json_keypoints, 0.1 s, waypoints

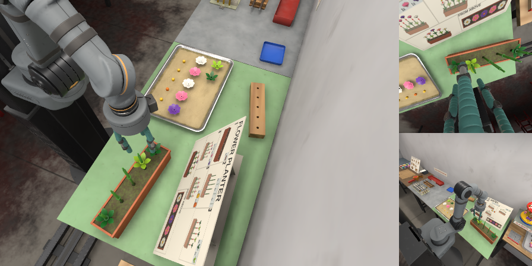R 450 -108 204, 1 0 -100, 38 -93 0, 63. Base. Camera 715 -353 871, -15 45 -88, 93 37 3
{"arm": {"points": [448.8, -107.9, 324.1, 434.6, -69.1, 204.0, 466.0, -146.1, 204.2]}, "base": [0.0, 0.0, 0.000]}

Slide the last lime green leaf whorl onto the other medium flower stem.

{"arm": {"points": [460.0, -10.2, 307.8, 448.5, 29.8, 187.8, 473.9, -49.4, 187.7]}, "base": [0.0, 0.4, 0.000]}
